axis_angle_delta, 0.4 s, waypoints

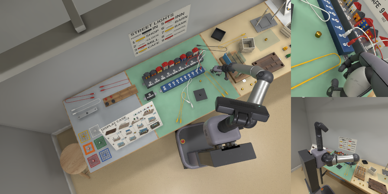R 509 -191 30, -12 3 -99, 68 73 -5, 10, tips 15 23 90, 14 56 92, 5 36 62, -8 34 56. Base. Camera -34 352 1687, 28 3 -96, -21 -97 -9

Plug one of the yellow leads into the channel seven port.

position: -7.3 -0.2 1.1; rotation: 0.13 0.47 0.88 37.5; gripper: 1.1; thumb: -0.1 0.0 0.0; index: 0.0 0.0 0.0; middle: 0.0 0.0 0.0; ring: 0.0 0.0 -0.1
base: 0.0 0.0 0.0
